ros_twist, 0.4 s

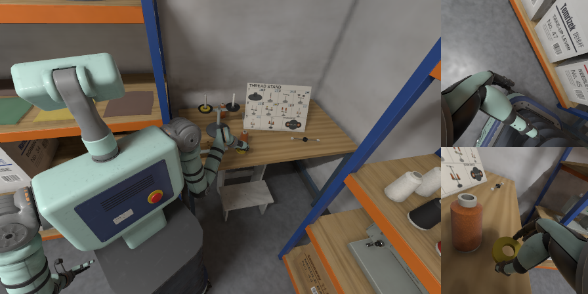R 76 -640 821, 22 -34 -91, -80 -60 3, 36, tips 14 6 105, 13 71 105, 5 38 53. L 195 262 505, 7 -90 -43, -42 -42 81, 81, tips 13 10 103, 18 -89 104, 3 -89 105. Base. Camera -426 44 1657, 50 -51 -70, -67 -74 6

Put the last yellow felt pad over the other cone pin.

right_twist: {linear: {x: 0.002, y: 0.004, z: 0.003}, angular: {x: -0.01, y: 0.00, z: 0.00}}
right_gripper: {position: 0.020}
right_thumb: {thumb_x: 0.000, thumb_y: 0.000, thumb_z: 0.000}
right_index: {index_x: 0.000, index_y: 0.000, index_z: 0.000}
right_middle: {middle_x: 0.000, middle_y: 0.000, middle_z: 0.000}
left_twist: {linear: {x: 0.001, y: 0.002, z: -0.002}, angular: {x: -0.01, y: 0.00, z: 0.00}}
left_gripper: {position: 0.081}
left_thumb: {thumb_x: 0.000, thumb_y: 0.000, thumb_z: 0.000}
left_index: {index_x: 0.000, index_y: 0.000, index_z: 0.000}
left_middle: {middle_x: 0.000, middle_y: 0.000, middle_z: 0.000}
cmd_vel: {linear: {x: -0.015, y: -0.096}, angular: {z: -0.242}}
